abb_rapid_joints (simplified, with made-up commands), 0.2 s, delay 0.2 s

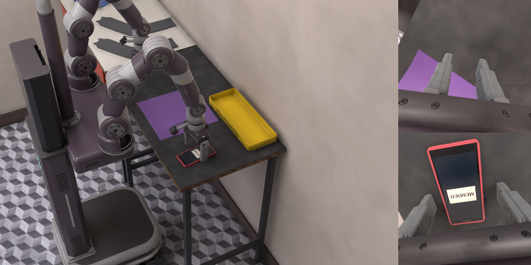R joints 13 14 24 122 1 20 -23, 342 -255 832, 0 1 -100, -14 99 1, 94. L joints 2 6 13 133 0 28 -62, 319 197 893, 0 0 -100, 87 49 0, 38. Torso joints 619. Base. Camera -294 -1568 2336, 32 64 -70, 90 -44 0
T_ROB_R: MoveAbsJ [13.5,14.4,23.8,122.1,1.5,19.6,-22.9], v10, fine, tool0;
T_ROB_R: g_MoveTo 94.0;
T_ROB_L: MoveAbsJ [1.9,5.8,13.2,132.7,-0.1,28.4,-62.3], v10, fine, tool0;
T_ROB_L: g_MoveTo 38.0;
Set_torso [619.1];
Set_base [0.0,0.0,0.0];

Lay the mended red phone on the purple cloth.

T_ROB_R: MoveAbsJ [14.2,17.2,25.8,121.0,0.5,15.8,-21.1], v60, fine, tool0;
T_ROB_L: MoveAbsJ [1.9,5.8,13.3,132.7,-0.1,28.4,-62.2], v10, fine, tool0;
Set_base [-0.2,-0.1,0.0];
